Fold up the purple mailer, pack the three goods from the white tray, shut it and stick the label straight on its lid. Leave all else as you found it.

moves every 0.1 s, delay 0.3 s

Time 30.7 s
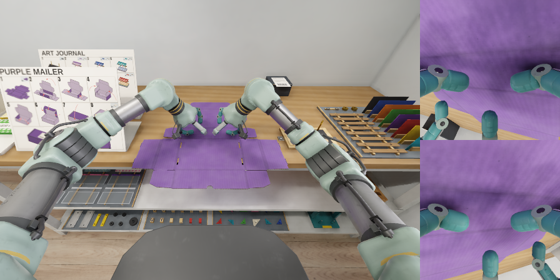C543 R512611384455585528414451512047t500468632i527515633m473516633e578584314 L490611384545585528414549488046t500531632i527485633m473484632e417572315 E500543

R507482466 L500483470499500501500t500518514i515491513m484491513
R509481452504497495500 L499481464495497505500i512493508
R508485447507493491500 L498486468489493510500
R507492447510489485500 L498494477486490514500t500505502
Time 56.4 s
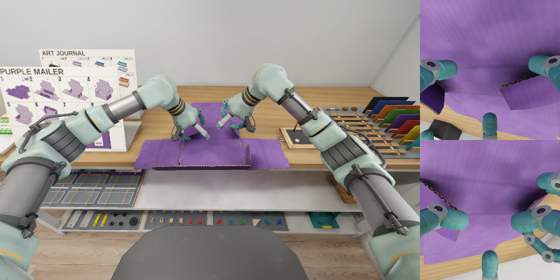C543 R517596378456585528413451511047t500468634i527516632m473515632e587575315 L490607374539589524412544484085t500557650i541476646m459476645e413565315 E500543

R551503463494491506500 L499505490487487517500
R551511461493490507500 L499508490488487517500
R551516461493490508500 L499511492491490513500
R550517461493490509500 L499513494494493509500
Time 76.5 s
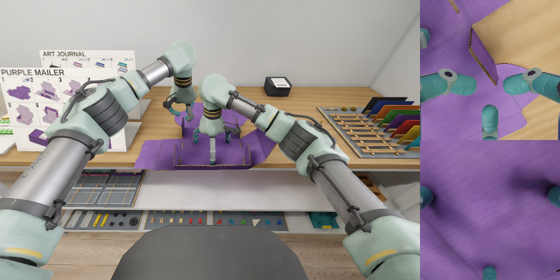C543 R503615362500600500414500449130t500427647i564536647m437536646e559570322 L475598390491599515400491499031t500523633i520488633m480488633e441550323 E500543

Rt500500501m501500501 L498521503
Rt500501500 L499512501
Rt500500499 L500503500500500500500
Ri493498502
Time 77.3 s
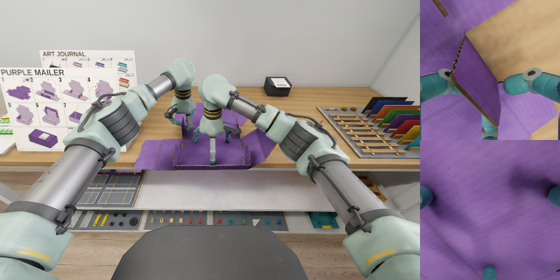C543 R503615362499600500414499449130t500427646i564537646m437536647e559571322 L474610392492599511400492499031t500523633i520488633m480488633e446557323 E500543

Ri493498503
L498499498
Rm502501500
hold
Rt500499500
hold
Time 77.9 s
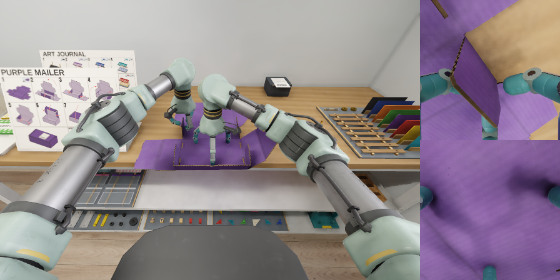C543 R503615362500600500414500449130t500427647i563537647m437536647e559570322 L473610392492599511400492499031t500523633i520488633m480488633e445557323 E500543

Ri492498502 Lt500494500i496503500m504502500
hold
Lt500495500i495503500m504502500
Rm502501501 Lt500496500i495503500m504503500
Lt500497500i495503500m504503500
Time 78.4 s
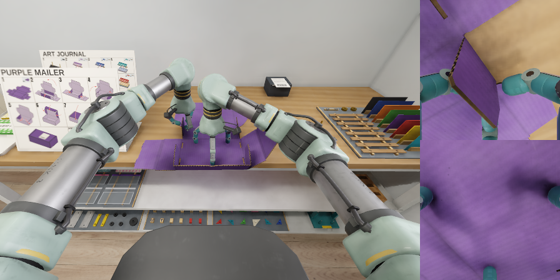C543 R503615362500600500414500449130t500427647i564536647m437536646e558570322 L473610391492599511400492499026t500520633i518489633m481489633e445557323 E500543

Lt500496500i495503500m504503500
Lt500496500i495503500m504502500
Lt500495500i495503500m505502500
Lt500495500i495503500m505502500
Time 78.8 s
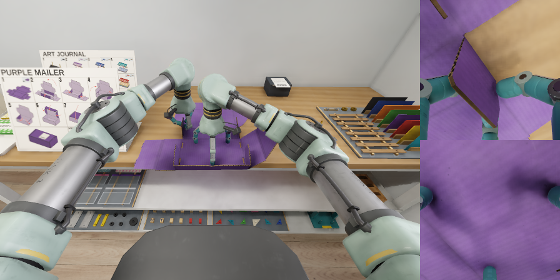C543 R503615362500600500414500449130t500427647i564537647m437536647e559570322 L473610392492599511400492499014t500515633i513493633m486492633e445557323 E500543

Lt500500499i495503499m505503500
Rt500498500 Lt500501499i495503499m504503500
Rt500498499 Lt500495497i495504495m504503496
Ri492498501 Lt500488493i488507489m510506490
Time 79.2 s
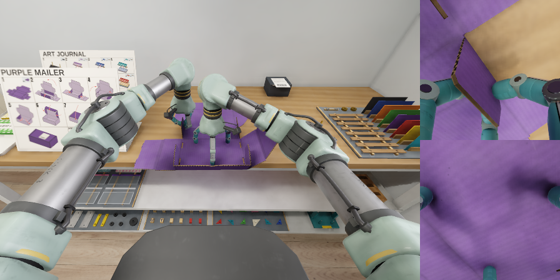C543 R503615362500600500414500449130t500427647i563537647m437536647e559570322 L473610392492599511400492499005t500511634i508495634m491494633e445557323 E500543

Lt500484489i483511482m516509483
L500499499t500485489i483512482m516510484
Lt500485489i483512482m517511484
hold
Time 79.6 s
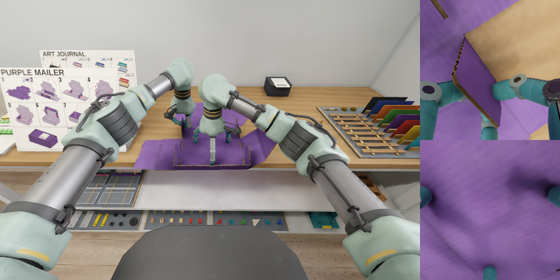C543 R503615362499600500414499449130t500427646i563537646m437536647e559570322 L473610391493599511400493499001t500510633i505495633m493495632e445557323 E500543

hold
Ri491497503 L499494495503500499500
Rt500500501 L499489490506499498500
L498486485509499497500
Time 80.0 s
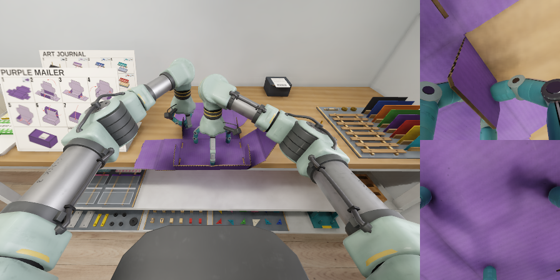C543 R503615362499600500414499449131t500426646i564537646m437536647e559571322 L473610391493599511400493499000t500509632i505495633m494494632e445557323 E500543

Rm502501501 L498487483509500497500
L498488482509500497500
L499489481509501497500
Ri489497503 L500491480509501497500
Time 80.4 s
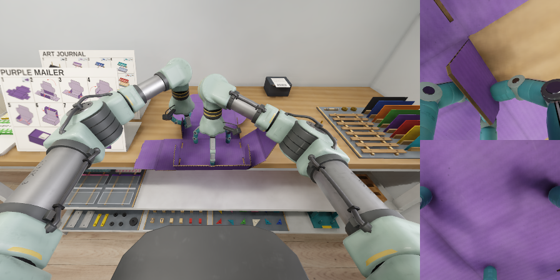C543 R503615362500600500414500449130t500427647i564537646m437537647e559570322 L473607389495598519400495498000t500509633i504494632m494494632e436558322 E500543

L500493479509502497500
R502511499m500499500 L500496478508501498500
L501498478508501499500
Ri488497503m500498500 L501501478508500500500
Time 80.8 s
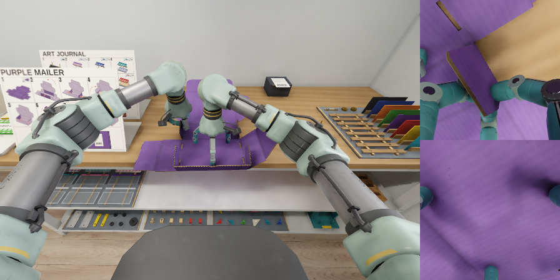C543 R503615362500600500414500449130t500427647i565537646m438538647e559570322 L473604383498595531400499498000t500509633i504495632m493495632e423558320 E500543

L501504479508500500500
L501507479508500500500
Rt500499499i488497502 L501510480508500500500
L501513481508500500500
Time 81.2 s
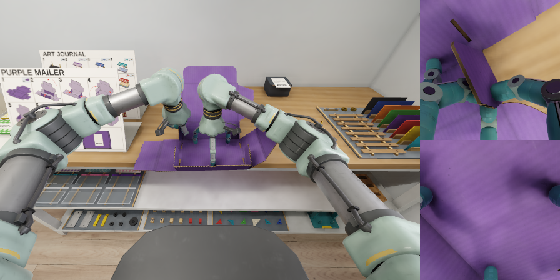C543 R503615362500600500414500448130t500427647i564537647m438538646e559570322 L473603377500591542400500499000t500509633i504495632m493495632e414560317 E500543

Rm500498501 L501515483507500500500
Ri488497503 L501513489
Ri488497503 L501510495501500501500
Rt500500501m501498501
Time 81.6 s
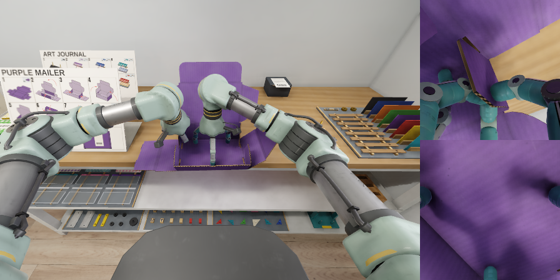C543 R503615362499600500415499448131t500426646i564537646m437537646e559571322 L473604371500585552400501499000t500509633i504495632m493495632e409562315 E500543

L501507500
hold
R502507500t500496501i492500504m497500501
R502490498t500493501i497503504m492503500
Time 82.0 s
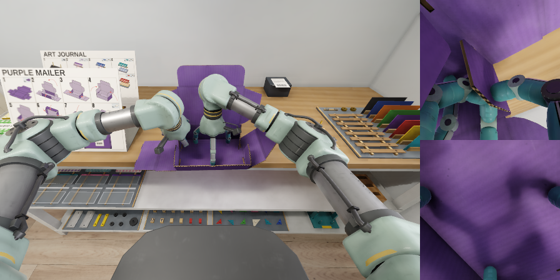C543 R503615362499600500415499448131t500426646i563536647m436537647e559571323 L473605369500583555400500499000t500509632i504495632m493494632e407564314 E500543

R502470495t500493500i499504503m490504499
R501450492502502501500t500494499i502504501m494503499
R501441488503503504500t500498499i507502498m499501500e513462503
R503448482506507512500i508501497m502500501e529480499
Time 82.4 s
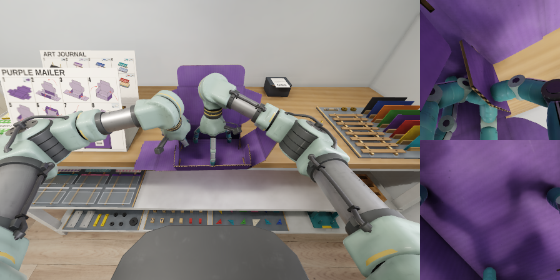C543 R503613362500600499414499449138t500421647i561539649m431539647e559570322 L473605369500584555400500499000t500509632i504495632m493495632e407564314 E500543

R504459476508512522500
R506472473510516529500i504500498m501500500
R506481472509517532500
R506490472508516533500
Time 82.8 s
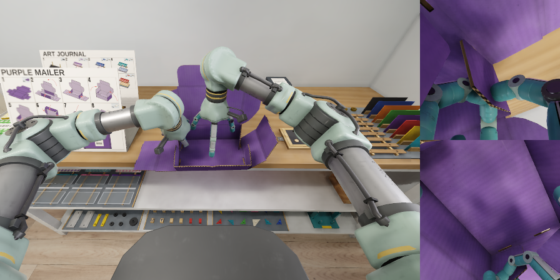C543 R503595357492600505412495453142t500418646i568541648m428541647e565558323 L473606368500584555400500499000t500509632i504495632m493495632e408564313 E500543

R505499473506515532500e540560473
R504518480504511525500e526567471
R502535487502507516500
R501532494501503508500
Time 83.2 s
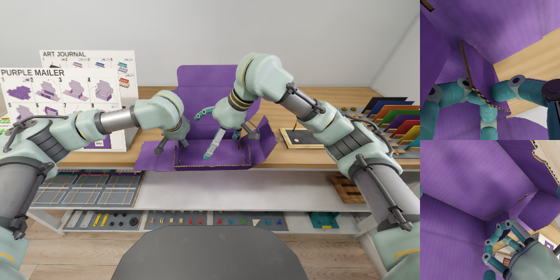C543 R504588348457588521412464469142t500418646i571541647m429541647e585569317 L473606368500584555400500499000t500509632i504495632m493495632e407564313 E500543

R499517497
hold
R499500500
hold
